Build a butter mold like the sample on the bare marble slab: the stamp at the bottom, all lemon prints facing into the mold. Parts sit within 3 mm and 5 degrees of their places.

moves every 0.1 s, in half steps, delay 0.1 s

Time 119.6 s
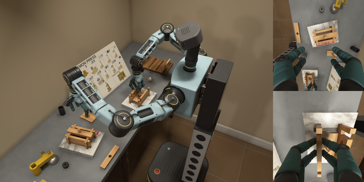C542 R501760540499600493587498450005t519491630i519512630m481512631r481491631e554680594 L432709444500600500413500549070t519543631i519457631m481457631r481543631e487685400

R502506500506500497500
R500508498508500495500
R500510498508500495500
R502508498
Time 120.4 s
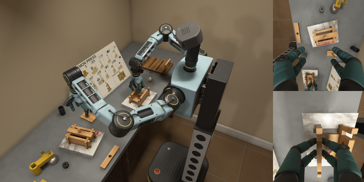C542 R501761540501600498587498450005t519491630i519512630m481512631r481491631e551680591 L432709444500600500413500549070t519543631i519457631m481457631r481543631e487685400

R502498502
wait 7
Rt500514494i500476487m500475487r500525486
R504502500t500504499i500493497m500492497r500508497
Rt500499500i500501500m500501500r500499500
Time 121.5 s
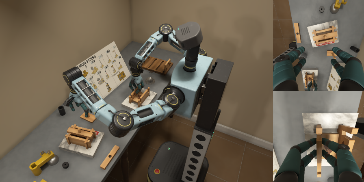C542 R501761540501600498587498450006t519490631i519512630m481512631r481490631e551680592 L432709444500600500413500549070t519543631i519457631m481457631r481543631e487685400

R504504502t500497500i500503500m500503500r500497500
R502504502t500494500i500505500m500505500r500494500
Rt500488499i500511500m500510499r500487499
Rt500490500i500509501m500508500r500489500
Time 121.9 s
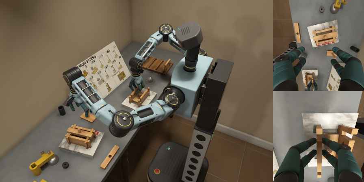C542 R501762540502600498587498450015t519486631i519517630m481517631r481486632e551680592 L432709444500600500413500549070t519543631i519457631m481457631r481543631e487685400

Rt500494500i500504500m500504500r500493499
Rr500498500
Ri500499500
hold
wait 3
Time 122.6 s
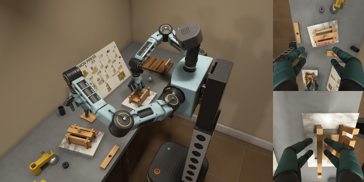C542 R501762540502600498587498450028t519478631i519522631m481522631r481477631e551680591 L432709444500600500413500549070t519543631i519457631m481457631r481543631e487685400

R504496500
R504486500
R504470500
R502442502
R507416507
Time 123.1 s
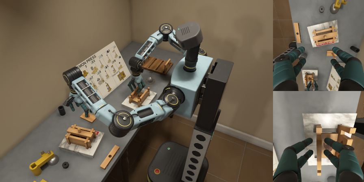C542 R501758539501600498587498450028t519478631i519522631m481522631r481477631e552678592 L432709444500600500413500549070t519543631i519457631m481457631r481543631e487685400

R518394522
R534392541
R553414569
R570444591
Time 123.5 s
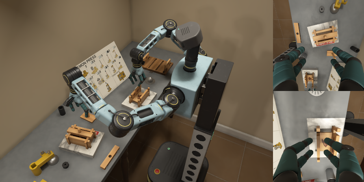C542 R504742545501600498587498450028t519478631i519522631m481522631r481477631e561672596 L432709444500600500413500549070t519543631i519457631m481457631r481543631e487685400

R582472608
R588488614502498500500e625514559
R590498615e628524551
R590500615e633532543
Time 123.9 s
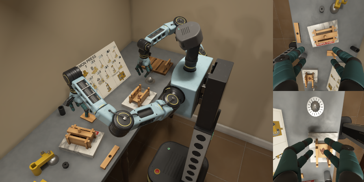C542 R517738562500600498587499451028t519478631i519522631m481522631r481477631e580674606 L432709444500600500413500549070t519543631i519457631m481457631r481543631e487685400

R592502615
R592502615
R591502617
R590502615
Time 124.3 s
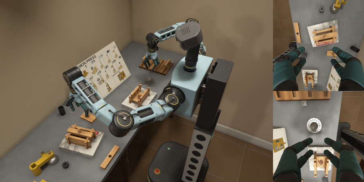C542 R531738580500600498587499451028t519478631i519522631m481522631r481477631e602682611 L432709444500600500413500549070t519543631i519457631m481457631r481543631e487685400

R590502615504498500500
R590500615
R590500615
R590502615
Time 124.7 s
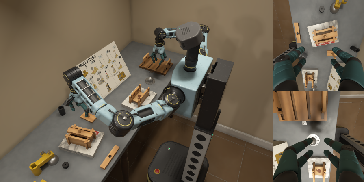C542 R543738596499600498588500452028t519478631i519522631m481522631r481477631e617691610 L432709445500600500413500549070t519543631i519457631m481457631r481543631e487685400

R590502615
R590506613e559550468
R581520602e549548471
R567540584
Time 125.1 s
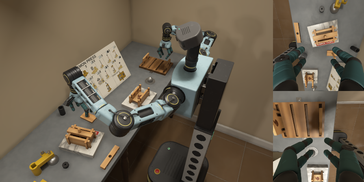C542 R558739617499600499588500452028t519478631i519522631m481522631r481477631e632702603 L432709445500600500413500549070t519543631i519457631m481457631r481543631e487685400

R546556554
R525564530
R511554511
R504540502
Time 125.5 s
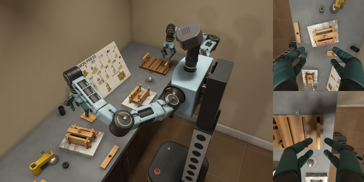C542 R563748624500600499588500452028t519478631i519522631m481522631r481477631e635705601 L432709445500600500413500549070t519543631i519457631m481457631r481543631e487685401

hold
R502510498
hold
hold
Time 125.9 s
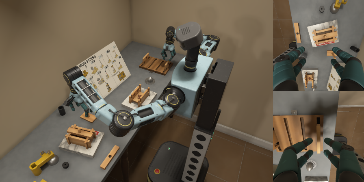C542 R563751624500600499588500452028t519478631i519522631m481522631r481477631e636706601 L432709445500600500413500549070t519543631i519457631m481457631r481543631e487685401

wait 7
R502508498
R502518498
R502532498502498500500
R502544498
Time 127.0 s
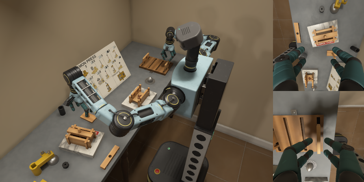C542 R563752623500600499588500452028t519478631i519522631m481522631r481477631e636706600 L432709445500600500413500549070t519543631i519457631m481457631r481543631e487685401

R502550498
R502550498
R502540498
R502528498
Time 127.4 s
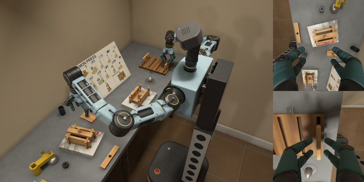C542 R563760623500600500588500453028t519478631i519522631m481522631r481477631e636705600 L432709445500600500413500549070t519543631i519457631m481457631r481543631e487685401

R502516498
hold
hold
hold
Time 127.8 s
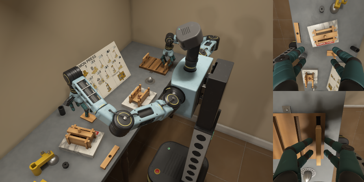C542 R563763623500600500588500453028t519478631i519522631m481522631r481477631e636705600 L432709445500600500413500549070t519543631i519457631m481457631r481543631e487685401

Rt500504500i500495500m500495500r500505500
hold
Rt500504500m500495500r500505500
Rt500504500i500495500m500495500r500505500
Rt500504500i500496500m500495500r500505500
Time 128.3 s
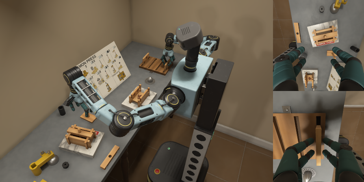C542 R563763623500600500588500453021t519481631i519518631m481518631r481482631e636705600 L432709445500600500413500549070t519543631i519457631m481457631r481543631e487685401

Rt500504500i500496500m500495500r500505500
Rt500504500i500495500m500495500r500505500
Rt500504500m500495500r500505500
Rt500504500i500495500m500499500r500501500
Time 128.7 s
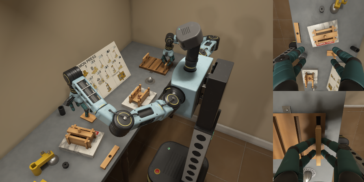C542 R563763623500600500588500452010t519487631i519513631m481513632r481487632e636705600 L432709445500600500413500549070t519543631i519457631m481457631r481543631e487685401

R502500500t500503499i500494498m500493497r500508497
Rt500511495i500481491m500479490r500520490
Rt500519490i500470482m500469481r500531481
R502498500t500521488i500468479m500467478r500533478
R502490498t500520489r500533479
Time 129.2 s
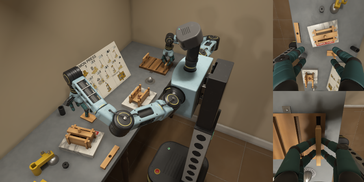C542 R563763623500600500588500453006t519489630i519511631m481511631r481489631e636705600 L432709445500600500413500549070t519543631i519457631m481457631r481543631e487685401

R502482498m500468479r500532479
R502468498
R502458500
R500440498
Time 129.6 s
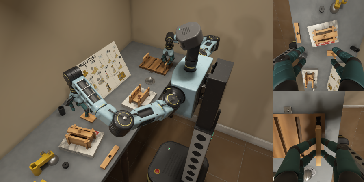C542 R563760623500600500588500452005t519489630i519511631m481511631r481489631e637705600 L432709445500600500413500549070t519543631i519457631m481457631r481543631e487685401

R500426498
R502422498
R502428498
R502446500
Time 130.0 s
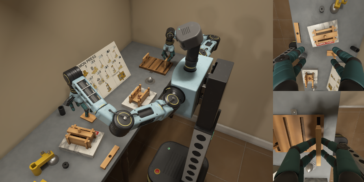C542 R563749623500600501588500452005t519489630i519511631m481511631r481489631e636704601 L432709445500600500413500549070t519543631i519457631m481457631r481543631e487685401

R502462500
hold
hold
R502496498
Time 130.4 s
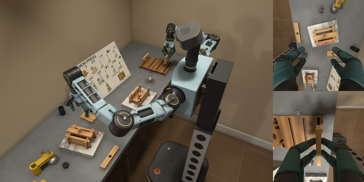C542 R563743623500600500588500453005t519489630i519511631m481511631r481489631e635704601 L432709445500600500413500549070t519543631i519457631m481457631r481543631e487685401

hold
hold
R500486498
R500470496500498500500
R493444487500490500500
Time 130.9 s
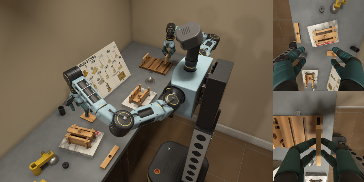C542 R563742623500600500588500453005t519489630i519511631m481511631r481489631e635703601 L432709445500600500413500549070t519543631i519457631m481457631r481543631e487685401

R485422471500480500500
R466420441500468500500
R449432413500458500500
R434458390500452500500
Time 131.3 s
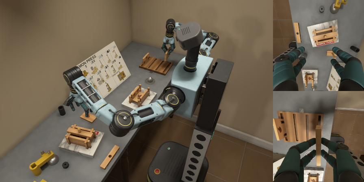C542 R560731618500600501593500463005t519489630i519511631m481511631r481489631e631699604 L432709445500600500413500549070t519543631i519457631m481457631r481543631e487685401

R427478379498450500500
R425492373498448498500e428446528
R424498371498448498500e416434525
R424500371498448500500
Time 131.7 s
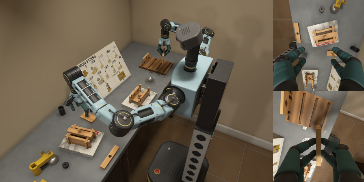C542 R548727600500600501599500489005t519489630i519511631m481511631r481489631e620691609 L432709445500600500413500549070t519543631i519457631m481457631r481543631e487685400

R426500371498448500500
R426500371498448500500
R424500369498448500500
R424502369496448500500e370432483
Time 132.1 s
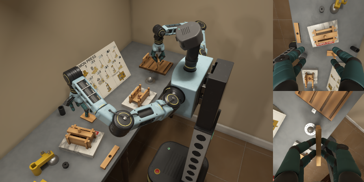C542 R536727579501600502598498518005t519489630i519511631m481511631r481489631e602680610 L432709445500600500413500549070t519543631i519457631m481457631r481543631e487685400

R424502369496448500500
R424500371496448502500
R424500371498448502500
R424500371498448502500
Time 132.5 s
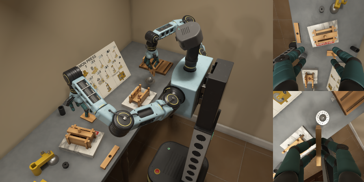C542 R525727562502600502591498541005t519489630i519511631m481511631r481489631e586672607 L432709444500600500413500549070t519543631i519457631m481457631r481543631e487685400

R424500371498448502500
R424500369496448502500e375482418
R424502371496448500500
R427506375498450500500
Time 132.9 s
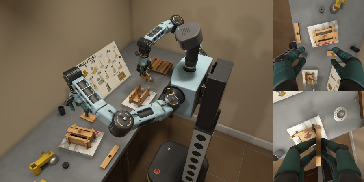C542 R511727539502600502574497568005t519489630i519511631m481511631r481489631e560667593 L432709444500600500413500549070t519543631i519457631m481457631r481543631e487685400

R432514382498452502500
R446530405498462502500
R461546432498472502500
R478556462498484502500
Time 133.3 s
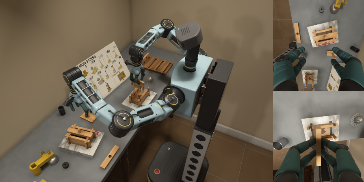C542 R501730521502600502555497584005t519489630i519511631m481511631r481489631e546669579 L432709444500600500413500549070t519543631i519457631m481457631r481543631e487685400

R490558483
R497548494
R502536498498498502500
R502520500
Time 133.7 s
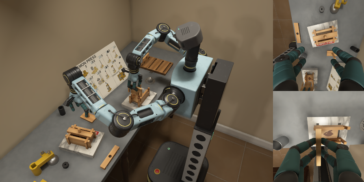C542 R498739518502600502550497586005t519489630i519511631m481511631r481489631e543673578 L432709444500600500413500549070t519543631i519457631m481457631r481543631e487685400

R504510500
hold
hold
hold
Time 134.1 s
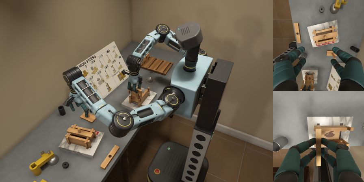C542 R498741518501600501550498587005t519489630i519511631m481511631r481489631e543673578 L432709444500600500413500549070t519543631i519457631m481457631r481543631e487685400

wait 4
R502500504
hold
hold
R504498502
hold
hold
hold
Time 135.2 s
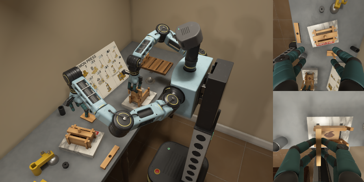C542 R499741518501600501550498587005t519489630i519511631m481511631r481489631e543673578 L432709444500600500413500549070t519543631i519457631m481457631r481543631e487685400

R504500500
R504504500
R504508500t500518490i500468478r500532480
R504512502
R504514502
R502514502
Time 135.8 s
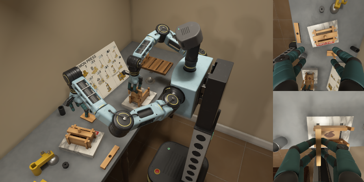C542 R499742518501600501550498587005t519489630i519510630m481511631r481489631e543674578 L432709444500600500413500549070t519543631i519457631m481457631r481543631e487685400

R502514502
R502514500
R504514500
R504514500
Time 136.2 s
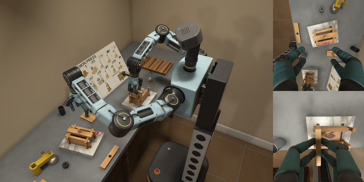C542 R499745518501600502550498587005t519489630i519510630m481511631r481489631e542675578 L432709444500600500413500549070t519543631i519457631m481457631r481543631e487685400

R504514502
R502514502
R502514502
R502514500
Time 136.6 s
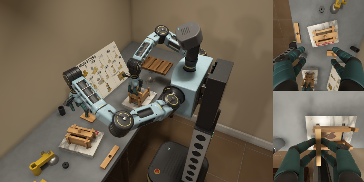C542 R499747518501600501550498587005t519489630i519510630m481511631r481489631e542676578 L432709444500600500413500549070t519543631i519457631m481457631r481543631e487685400

R502514500
R502514500
R502514502
R504514502
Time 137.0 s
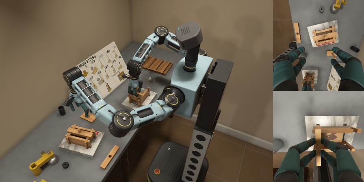C542 R499749518501600502550498587005t519489630i519510630m481511631r481489631e541677578 L432709444500600500413500549070t519543631i519457631m481457631r481543631e487685400

R504514502498500502500e500500500
R504514504494500505500
R504512504491500507500
R504512504487500507500
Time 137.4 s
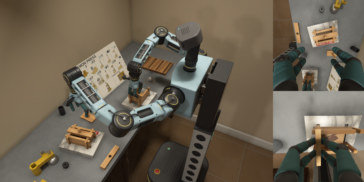C542 R499752518500600500550500587005t519489630i519510630m481511631r481489631e542678579 L432709444500600500413500549070t519543631i519457631m481457631r481543631e487685400

R504512504488500503500
R502514504490500501500
R500512502496500496500
R500512500501500492500
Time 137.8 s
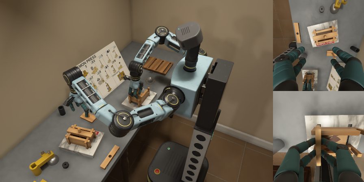C542 R499754518498600494550506586005t519489630i519510630m481511631r481489631e543680582 L432709444500600500413500549070t519543631i519457631m481457631r481543631e487685400

R500510498507500489500
R500510496509500487500
R500512498509498489500
R500514500
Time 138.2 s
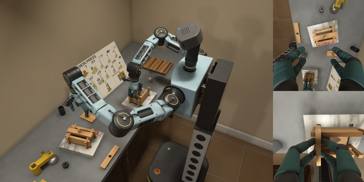C542 R499756518503600496550502586005t519489630i519510630m481511631r481489631e541681580 L432709444500600500413500549070t519543631i519457631m481457631r481543631e487685400

R502512502
R500510502
R498506502
R496504502500500502500
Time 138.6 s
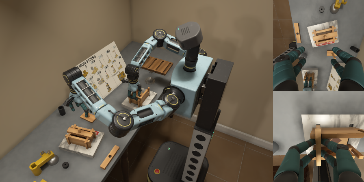C542 R498758518506600499549498587005t519489630i519510630m481511631r481489631e540682577 L432709444500600500413500549070t519543631i519457631m481457631r481543631e487685400

R498504502500500504500
R502504502503500506500
R504508500503500508500
R506510499505500508500
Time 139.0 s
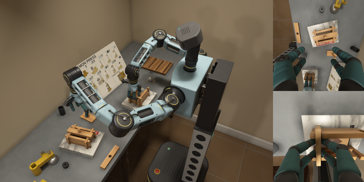C542 R498759518505600499550498587005t518489630i519510630m481511631r481489631e540682577 L432709444500600500413500549070t519543631i519457631m481457631r481543631e487685400

R508512497505500508500
hold
hold
R504502502500500502500
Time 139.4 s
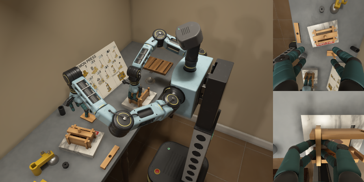C542 R499760518501600501550498587005t518489630i519510630m481511631r481489631e539682577 L432709444500600500413500549070t519543631i519457631m481457631r481543631e487685400

hold
hold
hold
R502498500
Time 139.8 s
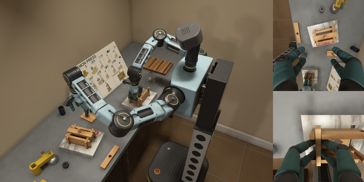C542 R499760518501600501550498587005t518489630i519510630m481511631r481489631e540681577 L432709444500600500413500549070t519543631i519457631m481457631r481543631e487685400

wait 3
R502500502t500511495i500480489m500479489r500521490
R504502502t500502500i500496499m500496499r500504499
Rt500498500i500502500m500502500r500498500
Rt500496500i500504500m500504500r500496500
Rt500492500i500508500m500509500r500491500
Rt500490501i500510500m500511500r500490500
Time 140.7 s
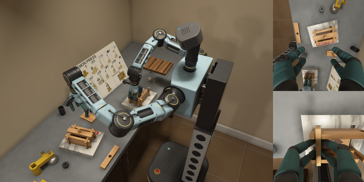C542 R499761518501600502550498587012t518485630i519514631m481514631r481486631e540681577 L432709444500600500413500549070t519543631i519457631m481457631r481543631e487685400

Rt500494501i500507500m500507500r500493500
hold
Ri500501500
hold
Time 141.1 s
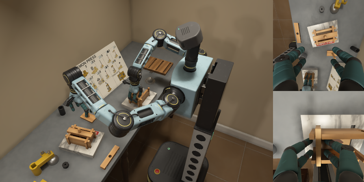C542 R499761518501600502550498587027t518478631i519521631m481522631r481478631e540681577 L432709444500600500413500549070t519543631i519457631m481457631r481543631e487685400

hold
R502498500
R502494500
R502484500
R502464502
R504434502
R505410512500506500500
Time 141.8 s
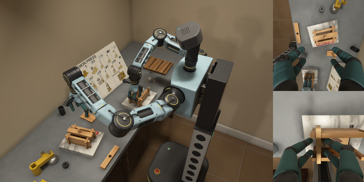C542 R499756518501600502550498587027t518478631i519521631m481522631r481478631e540679578 L432709444500600500413500549070t519543631i519457631m481457631r481543631e487685400

R509394533500516500500
R515400565500530500500
R520426598500540500500
R523456624500546500500
